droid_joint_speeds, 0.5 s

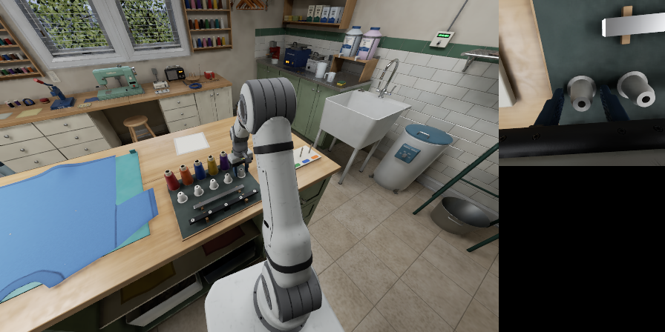R joints 5 30 105 0 45 -15, 578 -44 934, 0 0 -100, -18 98 0, 51. Torso joints 495. Base. Camera 2 122 1531, 69 -25 -68, -34 -94 0

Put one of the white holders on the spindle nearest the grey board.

[0.00, 0.00, 0.00, 0.00, 0.00, 0.00, 0.61, 0.000, 0.000, 0.000, 0.000]
